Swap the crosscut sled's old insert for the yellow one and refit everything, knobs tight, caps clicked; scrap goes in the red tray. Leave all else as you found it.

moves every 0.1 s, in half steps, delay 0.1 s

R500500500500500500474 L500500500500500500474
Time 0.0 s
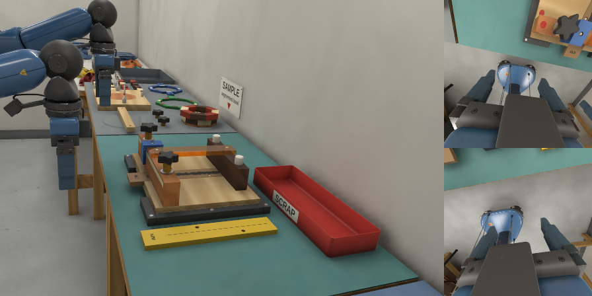C519 R429588429500600500539500408094e353546413 L422569517500600500539500408094e346536513

R493498505500510500500 L494500500501510496500
R482496511500524500500 L487502499501526490500
R465492520500546500500 L473504500501550490500
R446486532500572500500 L457506499504576493500
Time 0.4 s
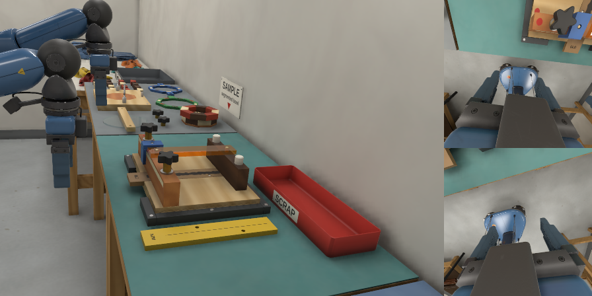C519 R427588431500600500526500403085e351546413 L420569517505600500525499403070e343537513

R435484538500586500500 L450508498507590495500
R434486540500590500500 L448508498508594497500
R437486540500592500500 L448508498508596497500
R437486540501594501500 L448508498510596498500
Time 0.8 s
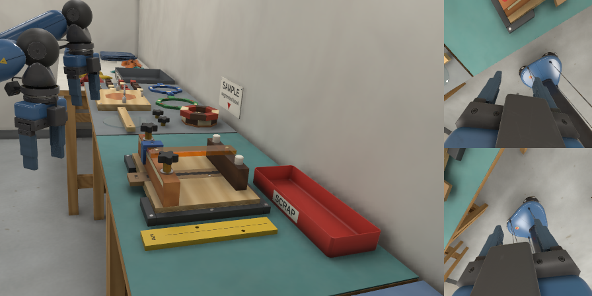C519 R413585440500600499462499408068e343546410 L409571517509600501458504409068e331542512

R437486540503592500500 L449510499508594500500
R437486540501590501500 L449510499508592500500
R438486538501588501500 L449508499510590501500
R439486539503588500500 L450508498510590501500
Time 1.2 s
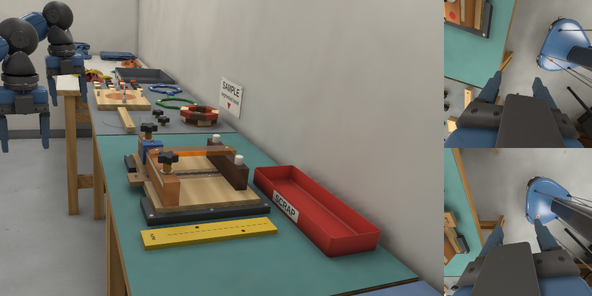C519 R399582448500600500411500454068e336546406 L398573517510599501409510460068e319545512

R439486539504588498500 L450508498509592502500
R441486538504588498500 L449508499509592502500
R446488535506578500500 L449508499509592502500
R460492526506558500500 L448508498507594504500
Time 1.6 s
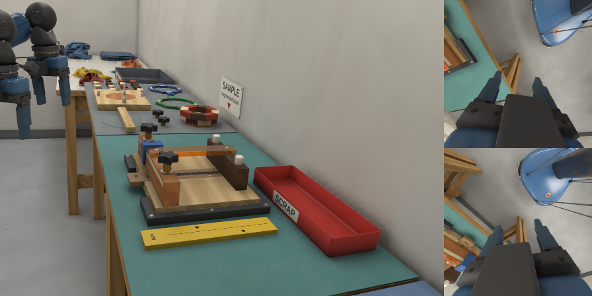C519 R386578457502600501402502518068e334545400 L386575517510600501405509529068e308546511

R475496515504538501500 L448510498509594505500
R490498507 L448510498507594504500
L452508499504586504500
R500500500500500500500 L465506500504562504500
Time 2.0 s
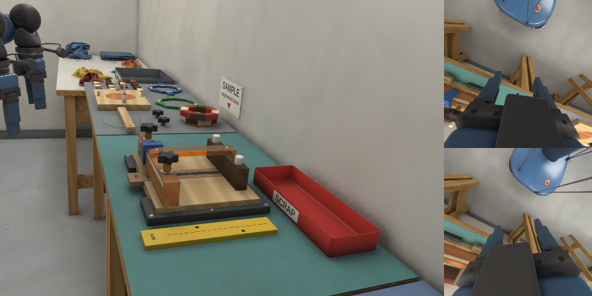C519 R381578460503600503408501540068e334545397 L375577516507600500447503585068e297546510

L479504500503538503500
L491500498501518501500
hold
L500500500
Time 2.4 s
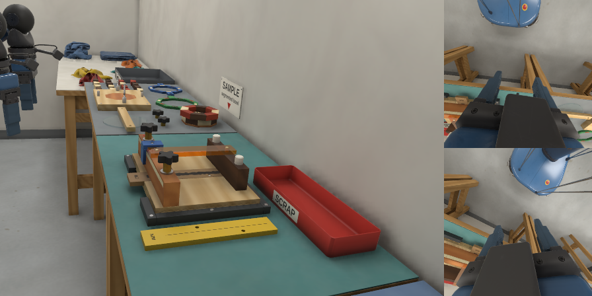C519 R381578460503600503408501540068e334545397 L371578516506600501469501595068e292546510

hold
hold
B504497501
B509493503
B513489505
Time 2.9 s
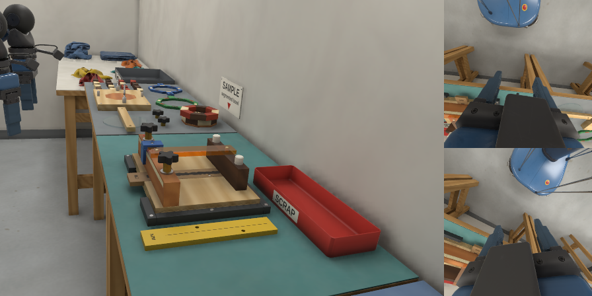C519 R381578460503600503408501540068e335545397 L371578516506600501469501595068e293546510

B518486506
B523483508
B527480509
B529477510
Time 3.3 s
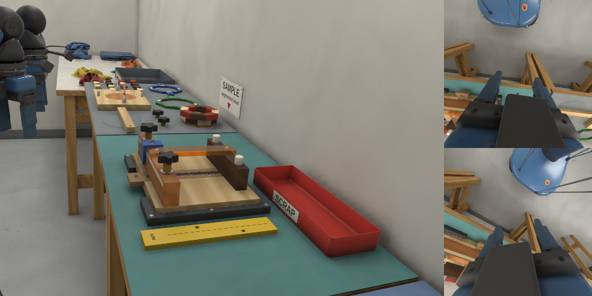C519 R393578459503600503407501538068e345545395 L381578515506600501467501594068e301546507

B533474512
B536472513
B538471513
B539470514
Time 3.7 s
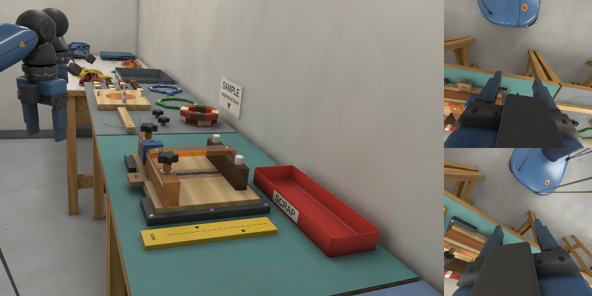C519 R408578457503600503406501535068e365545392 L394578513506600501464501593068e317546502

B541469514
B542468514
B541468515
B541469515
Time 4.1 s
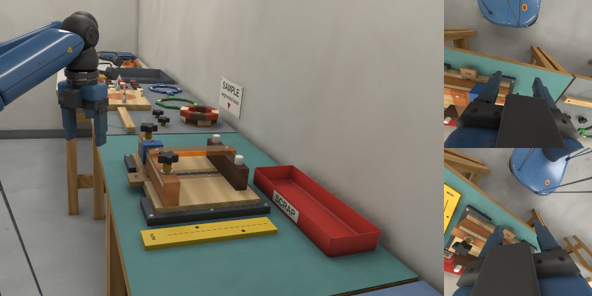C519 R433578456502600504405501530068e390545389 L417578511505600501459501591068e337546497

B540469514
B538471513
B535472512
B533475511
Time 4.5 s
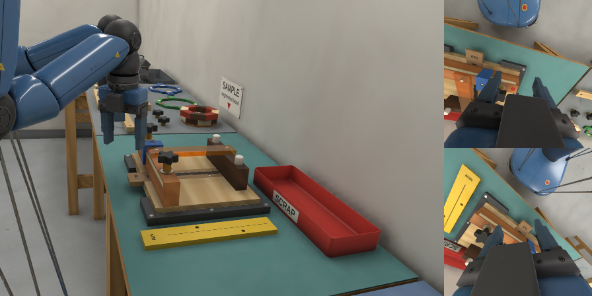C519 R454578456502600504403501526068e414545387 L436578510505600502456501590068e357546493

B530477511
B526480510
B522482508
B518486506
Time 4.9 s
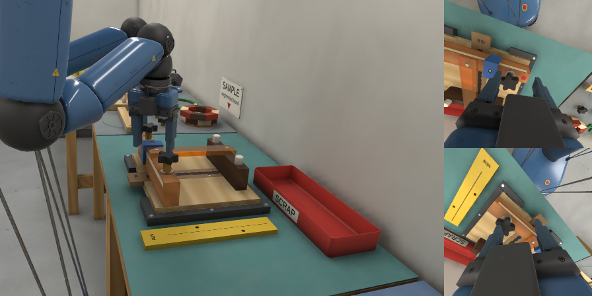C519 R469578457502600504403501523068e433545387 L448578510505600502453501588068e372546490

B513490504
B508493503
B504497502
hold
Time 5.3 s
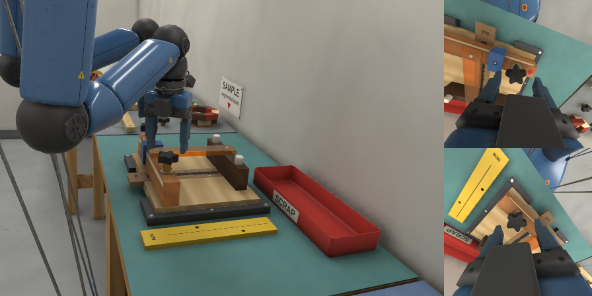C519 R477578457502600504402501522068e442545386 L456578510505600502452501588068e379546489

hold
hold
hold
hold
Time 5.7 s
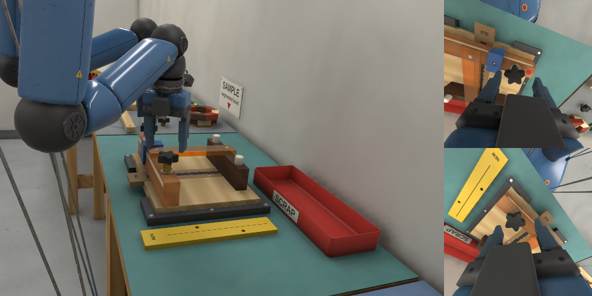C519 R476578457502600504402501522068e442545387 L454578510505600502452501588068e379546489

R507512495499502501500 L507512495500500503500
R507526493496502502500 L508526494499502504500
R504538493496502502500 L506538497497502506500
R501542496496504502500 L501542499497502506500
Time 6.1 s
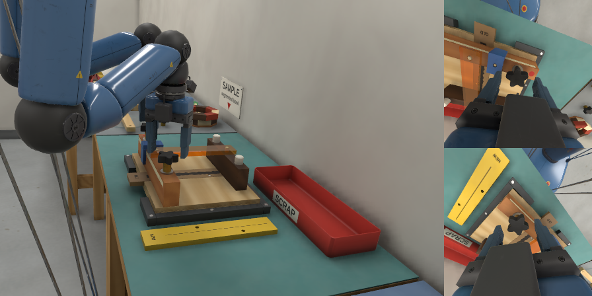C519 R477582456501600502403501523068e442545386 L456582510503600501452500588068e380546489

R501530499 L501530499499502504500
R500514500 L501514499
R500506500500500500500 L500504500
hold
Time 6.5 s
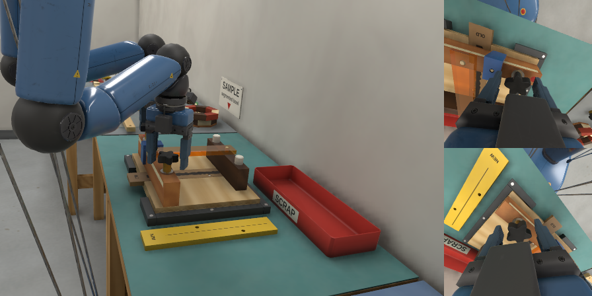C519 R477587456500600500403500524068e441545386 L456587509500600500453500588068e381546489

L500500500
R500498500
hold
hold
R500500500500500500465 L500498500500500500465
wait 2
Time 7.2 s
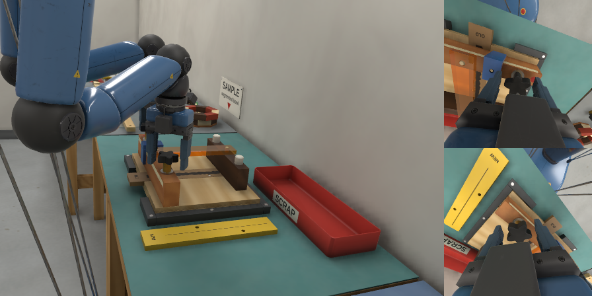C519 R477587456500600500403500524068e441545386 L456587509500600500453500588068e381546489

hold
hold
hold
hold
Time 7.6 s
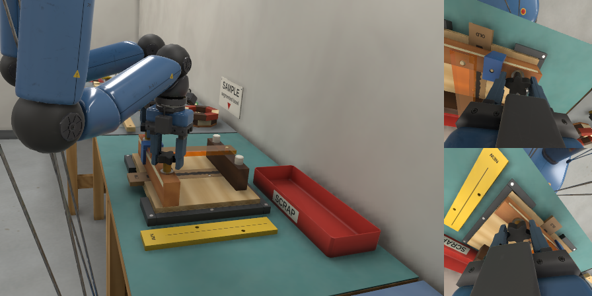C519 R477587456500600500403500524047e441545386 L456587509500600500453500588048e381546489

hold
R500498500500476500500 L499500501500476500500
R500498500500432500500 L500500500500430500500
R500498500500400500500 L500498500500400500500
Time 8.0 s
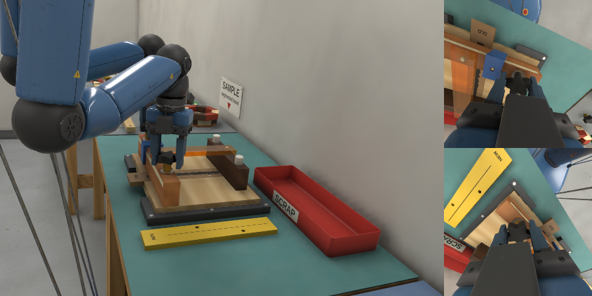C519 R477587456500600500400500510047e441545386 L456587509500600500441500581047e381546489

R500498500500392500500 L500498500500392500500
R500498500500392500500 L500498500500392500500
R500498500499392499500 L500498500500392500500
R501498499499390499500 L500498500500390500500
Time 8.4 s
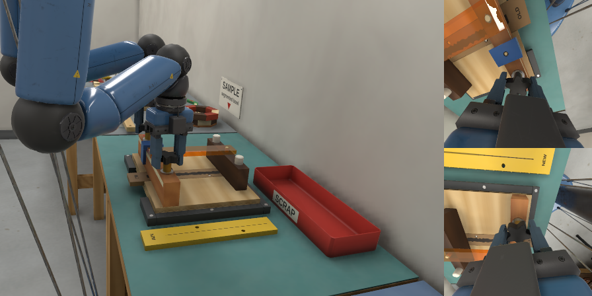C519 R477587456500600500425500434047e441545386 L456587509500600500401500512047e381546489

R500498500500390500500 L499498499500390500500
R500498500500392500500 L500498500500392500500
R500498500500392500500 L500498500500392500500
R501498501500392500500 L500498500500392500500
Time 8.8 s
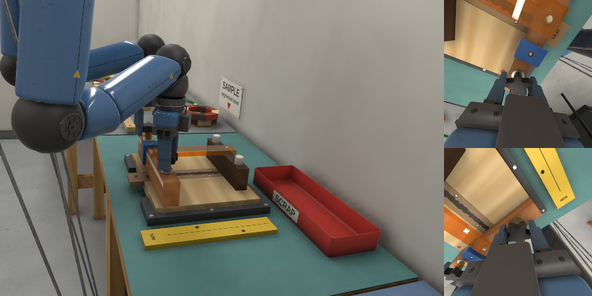C519 R477587456500600500498500400047e441545386 L456587509500600500425500434047e381546489

R501498501500392500500 L501498499500392500500
R501498501500390500500 L501498499500390500500
R501498501500390500500 L501498499500390500500
R501498501500390500500 L501498499500392500500
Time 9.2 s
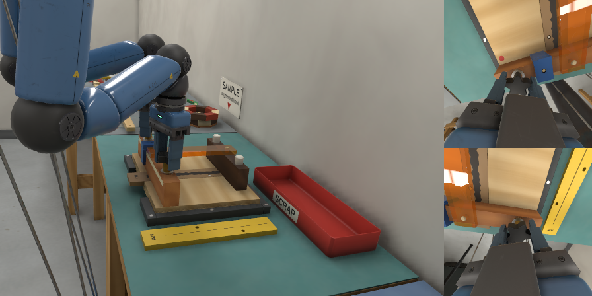C519 R477587455500600500573500432047e441545386 L456587509500600500498500400047e381546489

R501498501500392500500 L501498499500392500500
R501498501500392500500 L501498499500390500500
R501498501500390500500 L501498499500390500500
R501498501500390500500 L500498500500392500500
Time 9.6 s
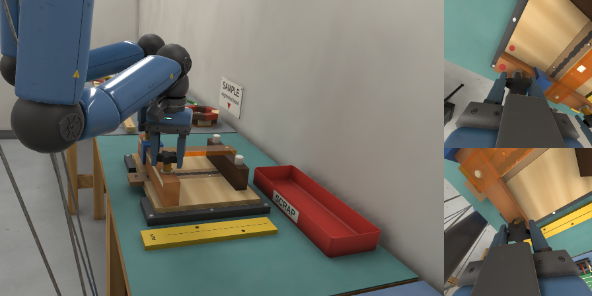C519 R477587455500600500600500497047e441545386 L456587509500600500565500424047e381546489

R500498503500392500500 L501498501500392500500
R500498503500392500500 L501498501500392500500
R499498501500390500500 L501498501500390500500
R499498501500390500500 L501498501500390500500
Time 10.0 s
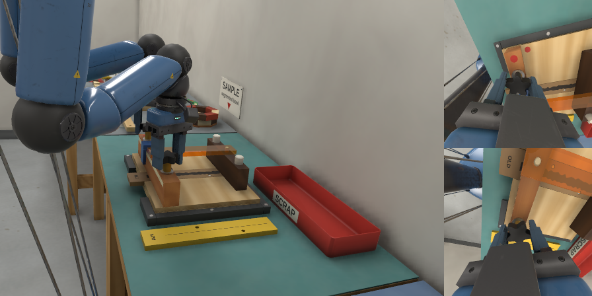C519 R477587455500600500561500579047e441545386 L456587509500600500600500507047e381546489

R499498501500390500500 L501498501500392500500
R499498501500392500500 L501498501500392500500
R500498500500392500500 L501498501500390500500
R500498500500390500500 L500498500500390500500
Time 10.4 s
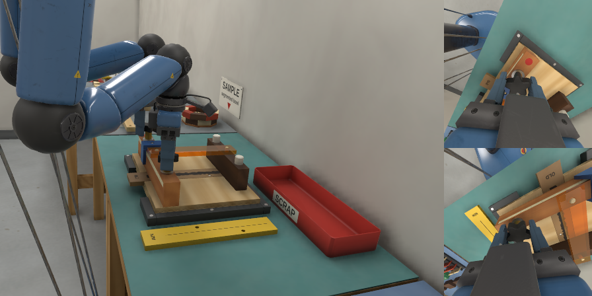C519 R477587456500600500483500599047e441545386 L456587509500600500562500579047e381546489

R500498500500392500500 L500498500500392500500
R500498500500416500500 L500498500501416501500
R500498500500460500500 L499498501501460501500
hold
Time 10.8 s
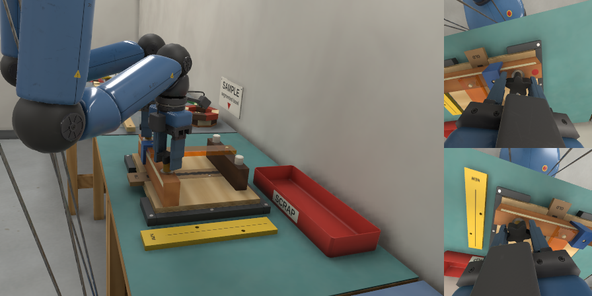C519 R477587456500600500424500565047e441545386 L456587509500600500498500600047e381546489

hold
R500498500500500500512 L500498500500500500512
hold
hold
hold
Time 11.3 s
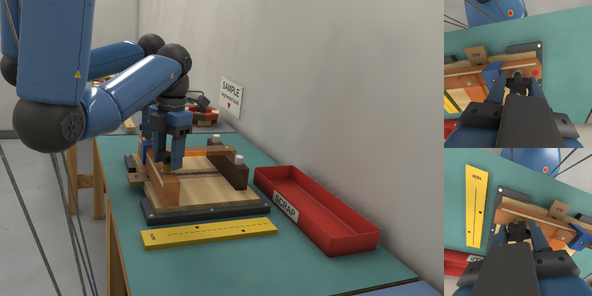C519 R477587456500600500423500564055e441545386 L456587509500600500496500600047e381546489

hold
hold
R500500500500508500500 L500500500500508500500
R500500500500548500500 L499500501500548500500
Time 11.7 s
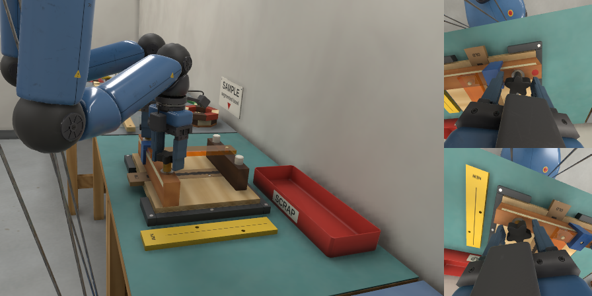C519 R477587456500600500424500565059e441545386 L456587509500600500497500600059e381546489

R500498500500592500500 L499500501500592500500
R499498499500610500500 L500500500500610500500
R499500499500614500500 L500500500500614500500
R500500500500614500500 L500500500500614500500
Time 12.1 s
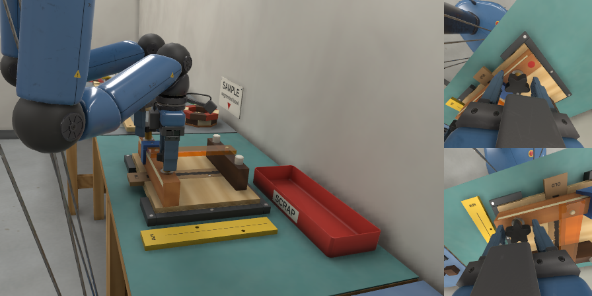C519 R477587456500600500471500596059e441545386 L456587509500600500552500585059e381546489

R500500500500614500500 L500498500500614500500
R500500500500614500500 L500498500500616500500
R500500500500614500500 L500500500500614500500
R500498500500614500500 L500500500500614500500
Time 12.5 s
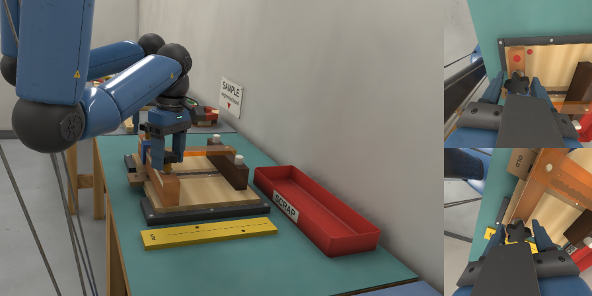C519 R477587456500600500564500577059e441545386 L456587509500600500600500504059e381546489

R500498500500614500500 L499500499500614500500
R500500500500616500500 L499500499500614500500
R500500500500616500500 L500500500500614500500
R500500500500614500500 L500498500500616500500
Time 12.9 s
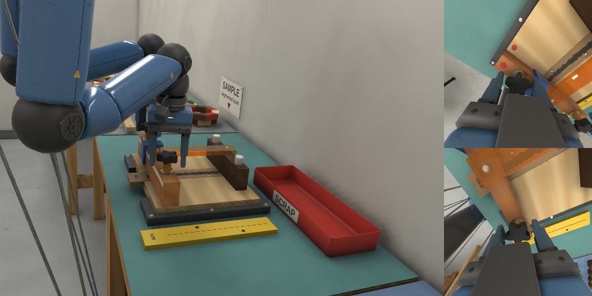C519 R477587456500600500600500500059e441545386 L456587509500600500567500426059e380546489

R499500501500614500500 L500498500500616500500
R499500501500614500500 L500500500500614500500
R500498500500614500500 L500500500501614501500
R500498500500614500500 L500500500501614501500
